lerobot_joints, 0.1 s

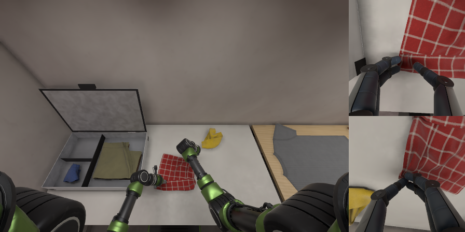R joints -25 2 81 -40 -90 -80, 455 -126 81, 0 0 -100, -30 96 0, 0, tips 0 -6 146, 12 4 148, -12 5 148. L joints -12 -25 99 42 -66 84, 296 110 48, 10 -1 -99, 0 -100 1, 26, tips 0 22 145, 12 -21 146, -12 -21 146. Torso joints 813. Base. Head 0 52. Camera 108 1 1012, 62 0 -79, 0 -100 0
{"right_j1.pos": -24.6, "right_j2.pos": 2.3, "right_j3.pos": 81.0, "right_j4.pos": -39.6, "right_j5.pos": -89.6, "right_j6.pos": -80.0, "right_grip.pos": 0, "right_thumb_x.pos": 0.0, "right_thumb_y.pos": -6.4, "right_thumb_z.pos": 146.2, "right_index_x.pos": 11.5, "right_index_y.pos": 4.0, "right_index_z.pos": 147.7, "right_middle_x.pos": -11.5, "right_middle_y.pos": 4.8, "right_middle_z.pos": 147.5, "left_j1.pos": -11.6, "left_j2.pos": -24.9, "left_j3.pos": 99.3, "left_j4.pos": 42.4, "left_j5.pos": -66.2, "left_j6.pos": 84.5, "left_grip.pos": 21, "left_thumb_x.pos": 0.0, "left_thumb_y.pos": 22.3, "left_thumb_z.pos": 145.3, "left_index_x.pos": 11.5, "left_index_y.pos": -20.6, "left_index_z.pos": 146.3, "left_middle_x.pos": -11.5, "left_middle_y.pos": -20.8, "left_middle_z.pos": 146.4, "t1.pos": 812.7, "forward.pos": 0.0, "left.pos": 0.0, "turn_left.pos": 0.0, "pan.pos": 0.1, "tilt.pos": 51.9}

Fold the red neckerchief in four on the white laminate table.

{"right_j1.pos": -24.3, "right_j2.pos": 0.4, "right_j3.pos": 83.8, "right_j4.pos": -40.2, "right_j5.pos": -85.1, "right_j6.pos": -86.8, "right_grip.pos": 0, "right_thumb_x.pos": 0.0, "right_thumb_y.pos": 9.1, "right_thumb_z.pos": 138.5, "right_index_x.pos": 11.5, "right_index_y.pos": -8.6, "right_index_z.pos": 142.0, "right_middle_x.pos": -11.5, "right_middle_y.pos": -7.7, "right_middle_z.pos": 141.8, "left_j1.pos": -11.5, "left_j2.pos": -26.0, "left_j3.pos": 103.6, "left_j4.pos": 41.0, "left_j5.pos": -68.3, "left_j6.pos": 87.3, "left_grip.pos": 21, "left_thumb_x.pos": 0.0, "left_thumb_y.pos": 22.9, "left_thumb_z.pos": 145.8, "left_index_x.pos": 11.5, "left_index_y.pos": -20.7, "left_index_z.pos": 146.2, "left_middle_x.pos": -11.5, "left_middle_y.pos": -21.9, "left_middle_z.pos": 146.3, "t1.pos": 812.7, "forward.pos": 0.1, "left.pos": 0.1, "turn_left.pos": 0.0, "pan.pos": 0.1, "tilt.pos": 51.9}
